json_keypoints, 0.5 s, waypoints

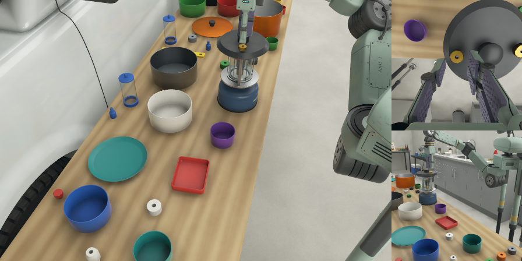R 707 -107 317, 0 0 -100, 55 -84 0, 36. Base. Camera 108 636 847, 52 -47 -71, -68 -74 -1
{"arm": {"points": [707.1, -107.2, 436.8, 691.7, -84.0, 316.8, 722.2, -130.6, 316.8]}, "base": [0.0, 0.0, 0.000]}

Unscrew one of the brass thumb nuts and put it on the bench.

{"arm": {"points": [707.1, -106.8, 436.6, 720.4, -82.2, 316.7, 693.8, -131.0, 316.6]}, "base": [-0.1, -0.1, 0.000]}
